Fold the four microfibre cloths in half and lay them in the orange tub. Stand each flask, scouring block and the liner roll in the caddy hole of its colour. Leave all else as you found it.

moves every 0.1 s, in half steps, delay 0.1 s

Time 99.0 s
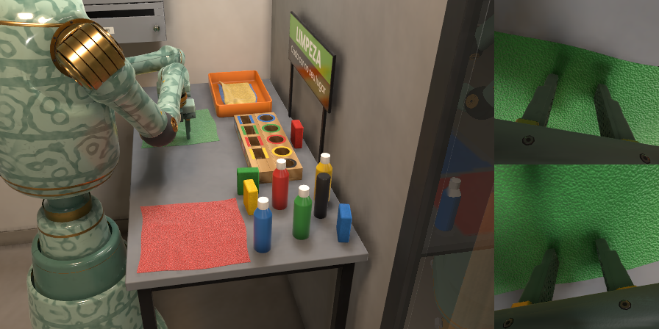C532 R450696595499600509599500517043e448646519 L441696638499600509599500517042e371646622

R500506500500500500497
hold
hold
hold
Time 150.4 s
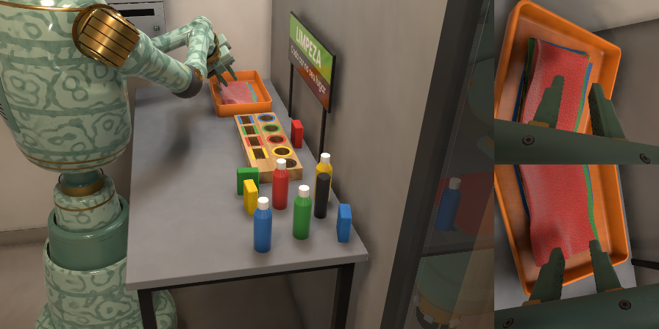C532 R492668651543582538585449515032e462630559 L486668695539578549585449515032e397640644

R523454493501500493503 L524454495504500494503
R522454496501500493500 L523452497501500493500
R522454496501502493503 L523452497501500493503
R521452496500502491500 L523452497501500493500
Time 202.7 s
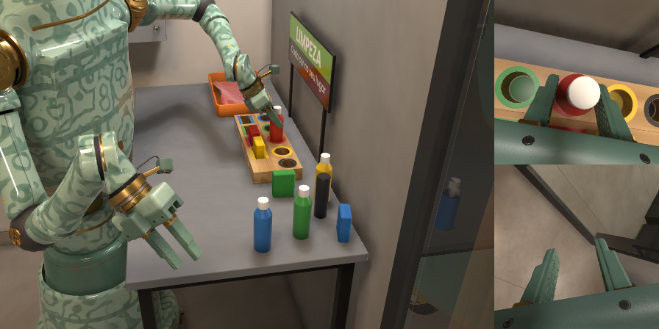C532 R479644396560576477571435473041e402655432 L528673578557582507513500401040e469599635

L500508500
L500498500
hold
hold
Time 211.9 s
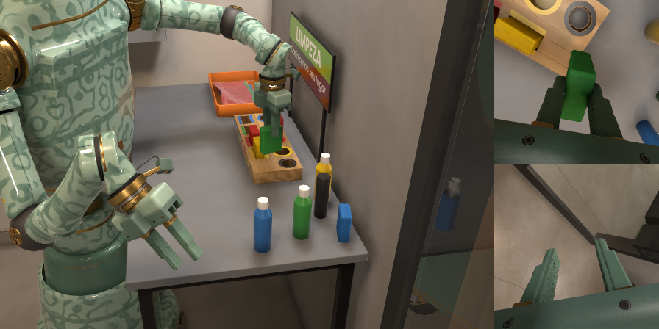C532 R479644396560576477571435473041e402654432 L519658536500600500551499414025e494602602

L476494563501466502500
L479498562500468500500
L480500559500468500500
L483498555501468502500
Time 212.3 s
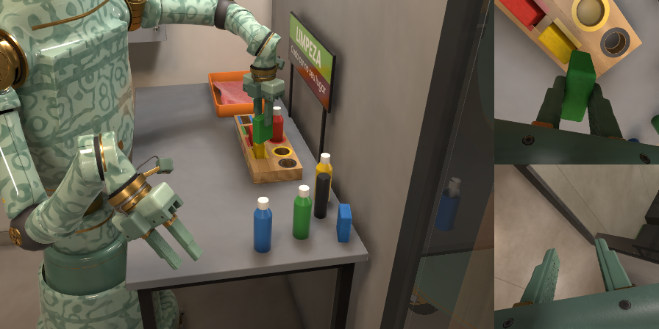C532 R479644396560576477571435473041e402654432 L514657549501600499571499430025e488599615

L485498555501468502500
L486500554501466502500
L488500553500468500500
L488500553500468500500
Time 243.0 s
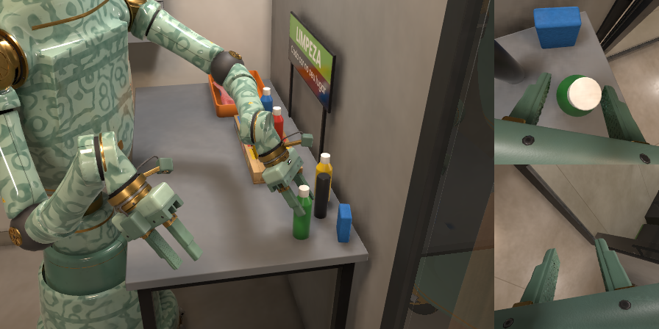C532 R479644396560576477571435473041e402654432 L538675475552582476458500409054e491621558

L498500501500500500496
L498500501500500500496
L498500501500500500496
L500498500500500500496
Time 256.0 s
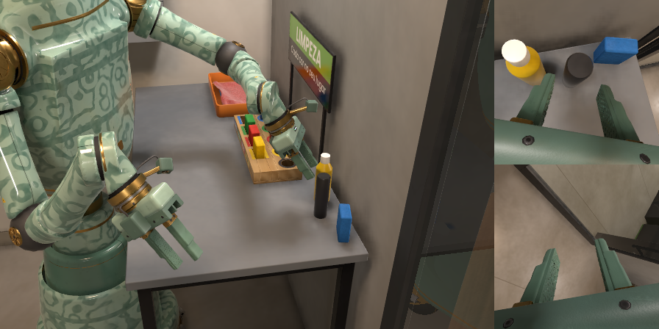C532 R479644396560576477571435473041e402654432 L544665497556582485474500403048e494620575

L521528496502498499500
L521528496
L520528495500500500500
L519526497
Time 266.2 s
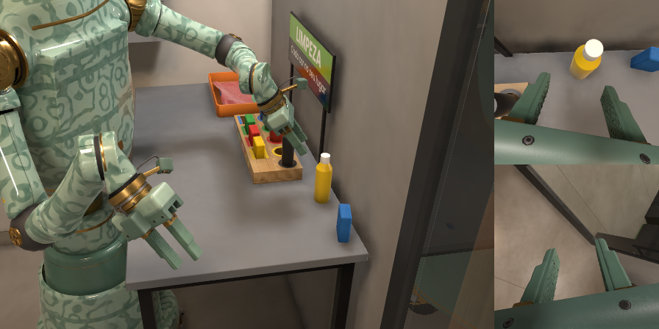C532 R479644396560576477571435473041e402654432 L541659516557582494488501401058e492619590

L526510489499508498500
L513506496
hold
hold
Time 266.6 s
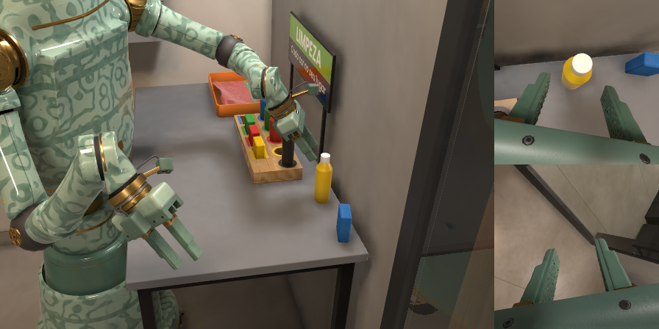C532 R479644396560576477571435473041e402654432 L546661514557582491484501401058e492619587

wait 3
L498500501
hold
hold
L500500500
hold
L500502500
L504506500
L508510498
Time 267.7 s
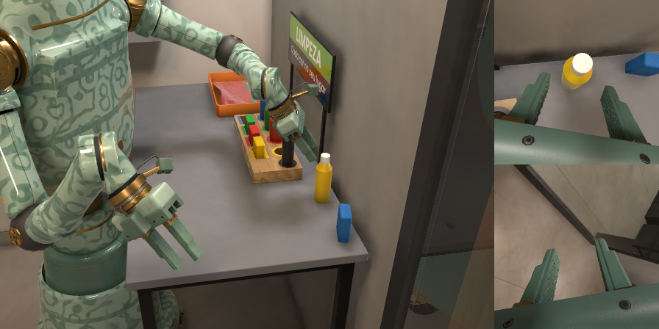C532 R479644396560576477571435473041e402654432 L546662514557582491484500401058e492619587

L512516496
L514522497
L517526498
L519526497
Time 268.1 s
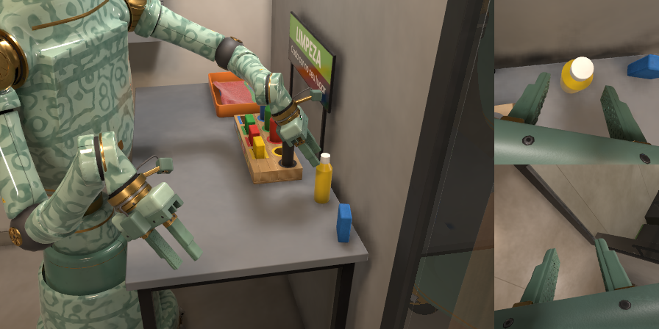C532 R479644396560576477571435473041e402654432 L549666513556582491484501401058e492620586

L518528496
L518526496
L517524498
L513518498
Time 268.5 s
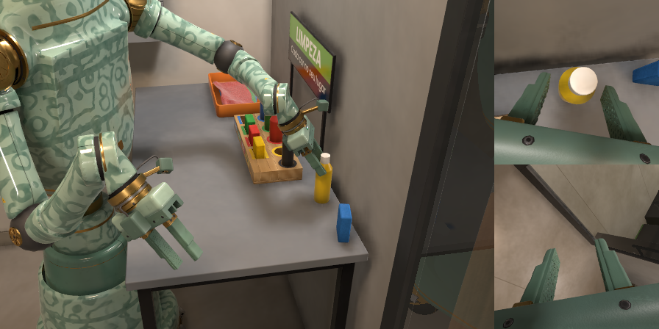C532 R479644396560576477571435473041e402654432 L553672512556582491484501401058e492622583

L508512498
L504508500
hold
hold
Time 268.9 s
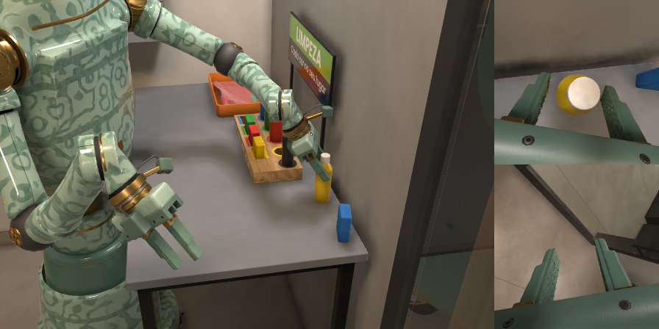C532 R479644396560576477571435473041e402654432 L555675512557582491484501401058e492622581

L500498500
hold
L500498500498500501496
hold
L498498501500500500496
hold
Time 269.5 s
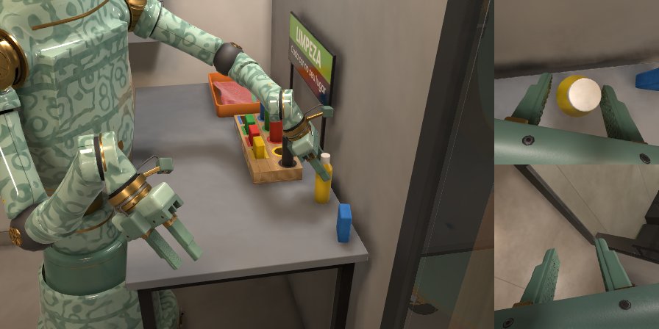C532 R479644396560576477571435473041e402654432 L556675512556582490484500401054e492622581

L500500500500500500496
L500500500
L500498500500500500496
hold
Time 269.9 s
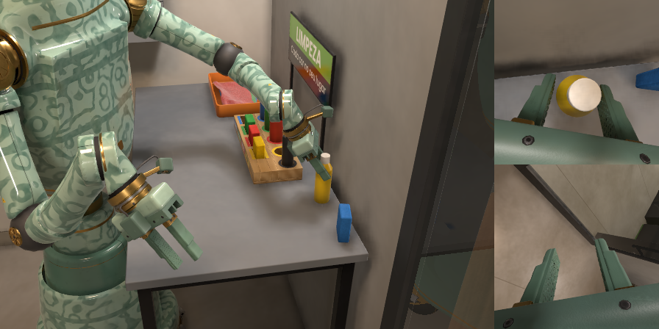C532 R479644396560576477571435473041e402654432 L556675512556582491484500401047e492622581

L498500501499500498496
L498500501
L498500501500500500496
hold
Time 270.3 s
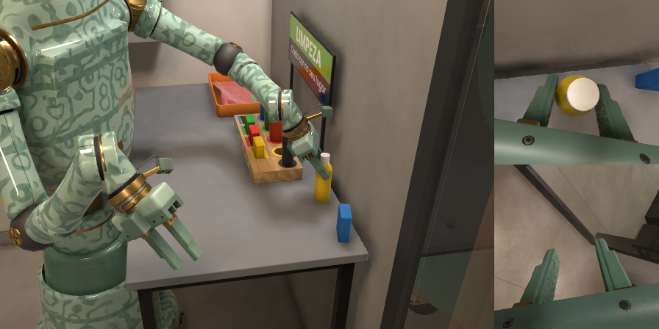C532 R479644396560576477571435473041e402654432 L555675512557582490484500401041e491623581

L500500500500500500496
L500500500500500500505
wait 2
L498490501
L498478501
L500462500500502500500
L498450501
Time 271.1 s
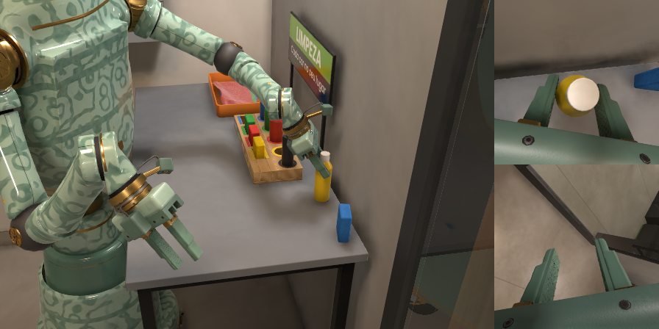C532 R479644396560576477571435473041e402654432 L555673512557582490484500401040e492622582

L496438502500498500500
L494432505500496500500
L489430510500494500500
L486434516500494500500
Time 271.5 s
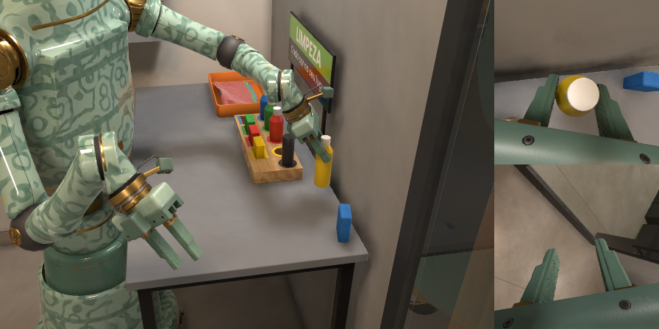C532 R479644396560576477571435473041e402654432 L555661512557582491484500401040e494617583

L483438520500494500500
L481442525501492502500
L478446533501488502500
L473450545500486500500
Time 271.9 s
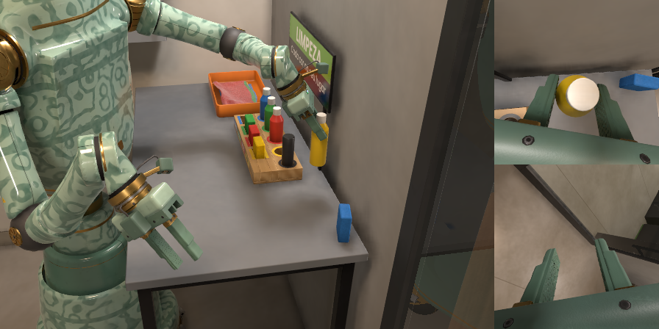C532 R479644396560576477571435473041e402654432 L552649516557582493488500401040e495612587

L470460553500488500500
L469470555500488500500
L470482557500488500500
L472492561500488500500
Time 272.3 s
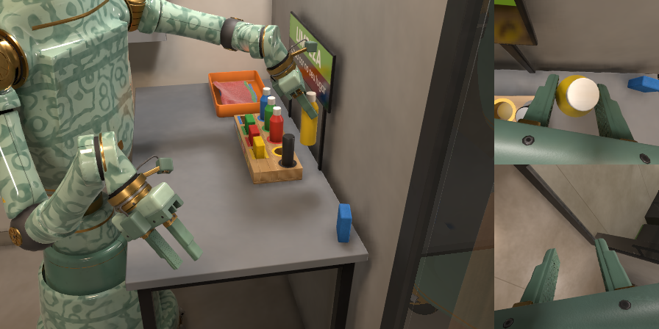C532 R479644396560576477571435473041e402654432 L545638527557582499499500400040e494608596

L471498563501488502500
L472498565501488502500
L473498567502488499500
L474500564500488500500
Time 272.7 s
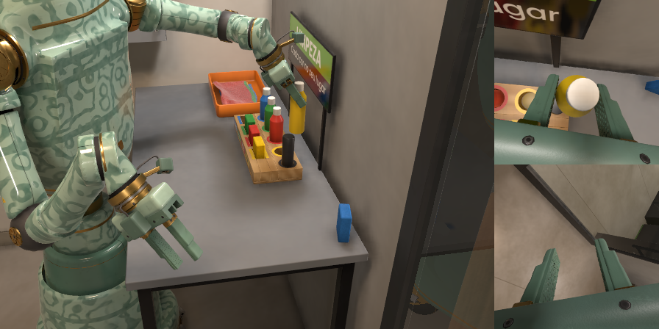C532 R479644396560576477571435473041e402654432 L539637541557582504507500400040e490606608

L475510566500490500500
L477522565500492500500
L481536552501492502500
L488544535501494502500
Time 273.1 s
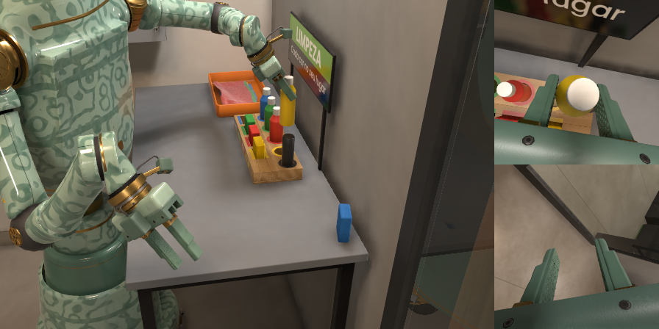C532 R479644396560576477571435473041e402654432 L534640555557582508514500401040e483603620

L494552519500496500500
L497556508
L498556501
L498552501
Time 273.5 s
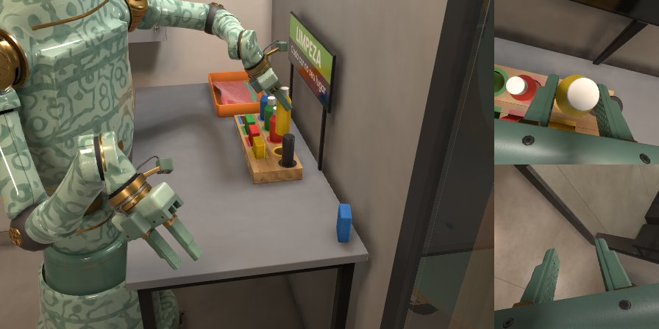C532 R479644396560576477571435473041e402654432 L532651560556582510518500402040e479606624

L498542501
L498530501
L497516499
hold
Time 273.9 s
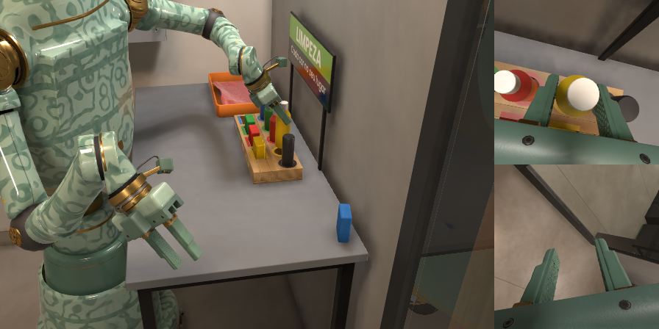C532 R479644396560576477571435473041e402654432 L532660561556582510518500402040e478610623

hold
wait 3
L500496500
hold
hold
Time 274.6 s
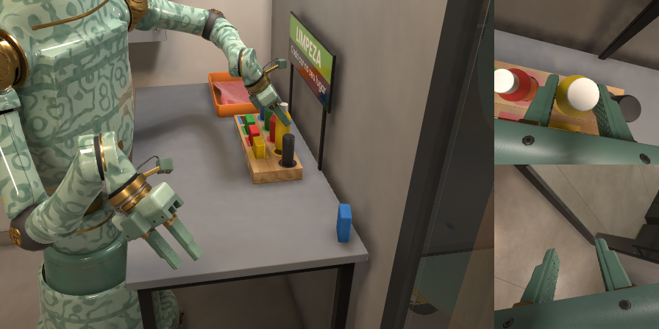C532 R479644396560576477571435473041e402654432 L532661560556582510518500402040e478610623

hold
L500500500502500499500
L497506499
L497510499
L497510499
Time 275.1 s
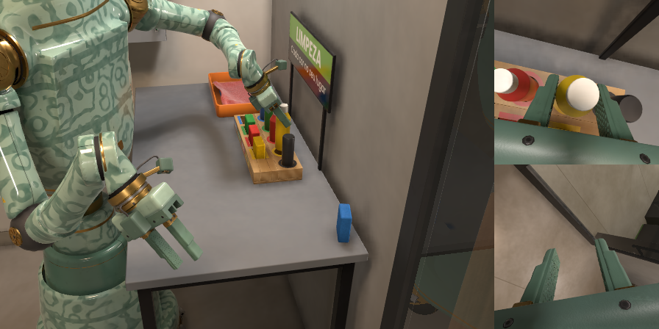C532 R479644396560576477571435473041e402654432 L532663560556582510518500402040e478610623

L497510499
L497508499
L500508500
L500510500
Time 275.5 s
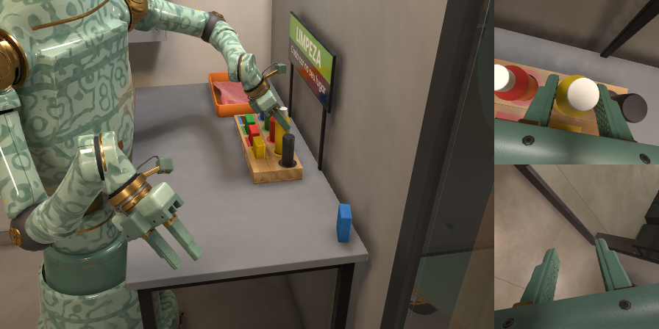C532 R479644396560576477571435473041e402654432 L532665560556582510518500402040e478611622

L498510501
L498508501
L498508501
L498510501
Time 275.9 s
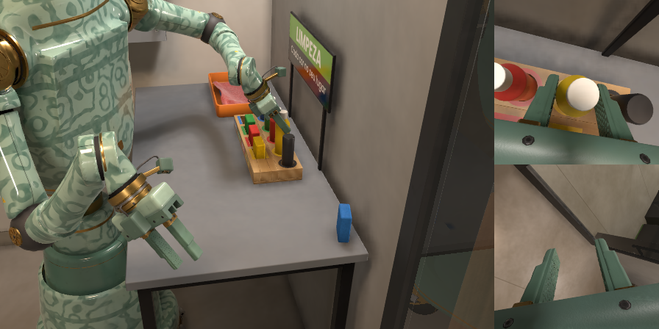C532 R479644396560576477571435473041e402654432 L532667560556582510518500402040e477612622

L500510500
L500510500
L497510499
L497508499
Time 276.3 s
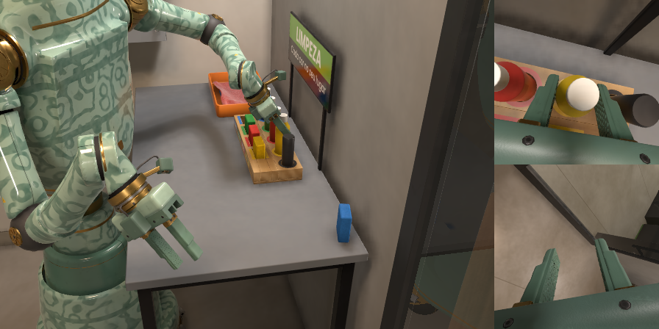C532 R479644396560576477571435473041e402654432 L532670560556582510518500402040e477613622

L500508500
L500510500
L498510501
L498510501
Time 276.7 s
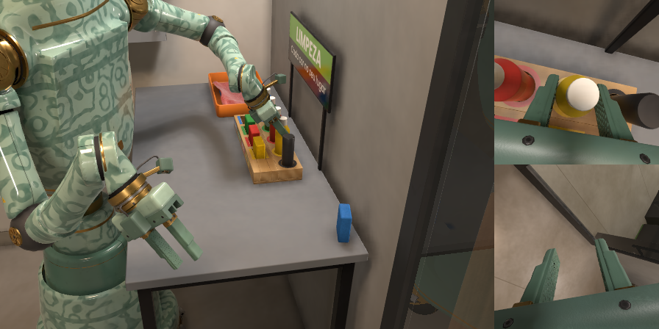C532 R479644396560576477571435473041e402654432 L532673560556582510518500402040e477614621

L500510500
L498498501
hold
hold
